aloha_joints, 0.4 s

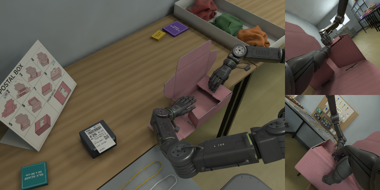R joints 48 42 -61 88 116 -61 -74, 476 -82 65, -4 38 -93, -9 92 38, 61, tips 13 6 104, 17 83 106, 3 76 105, -11 77 102, -23 69 92. L joints 52 47 -78 78 143 -50 -93, 490 128 15, -2 -48 -88, -11 87 -47, 24, tips 44 -88 63, 22 -121 81, 3 -129 86, -15 -122 81, -33 -103 72. Torso joints 697. Base. Camera -7 832 1076, 50 -44 -74, -65 -76 1
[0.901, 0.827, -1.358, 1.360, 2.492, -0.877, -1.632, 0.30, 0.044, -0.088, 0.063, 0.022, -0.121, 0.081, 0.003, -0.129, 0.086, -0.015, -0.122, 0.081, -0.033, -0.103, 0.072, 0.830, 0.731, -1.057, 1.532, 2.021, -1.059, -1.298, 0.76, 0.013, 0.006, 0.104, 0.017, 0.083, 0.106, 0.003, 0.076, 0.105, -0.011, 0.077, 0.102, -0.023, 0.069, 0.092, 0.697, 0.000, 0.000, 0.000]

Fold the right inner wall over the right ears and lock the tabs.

[0.893, 0.819, -1.359, 1.343, 2.496, -0.885, -1.639, 0.32, 0.045, -0.087, 0.064, 0.023, -0.121, 0.080, 0.003, -0.129, 0.086, -0.015, -0.123, 0.081, -0.033, -0.101, 0.074, 0.845, 0.711, -1.095, 1.513, 1.958, -1.059, -1.274, 0.55, 0.013, 0.013, 0.104, 0.017, 0.083, 0.106, 0.003, 0.075, 0.105, -0.011, 0.077, 0.102, -0.023, 0.078, 0.091, 0.696, 0.000, 0.000, 0.000]
